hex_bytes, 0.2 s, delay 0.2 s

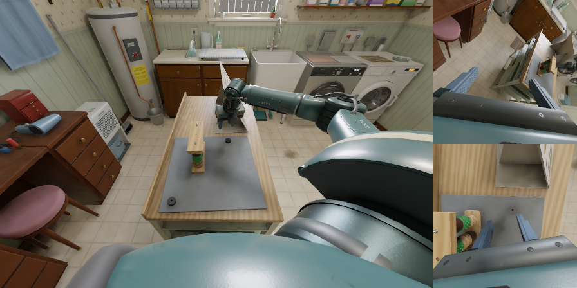R 45 431 569, -9 94 32, 96 0 29, 50. L -523 227 -29, 0 64 77, 89 -35 29, 110. Base. Head -32 44. Camera 573, 0 70 72, 100 0 0

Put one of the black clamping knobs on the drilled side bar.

7BA85C90E83180D7BD8C8800800800800800800000800800800800800
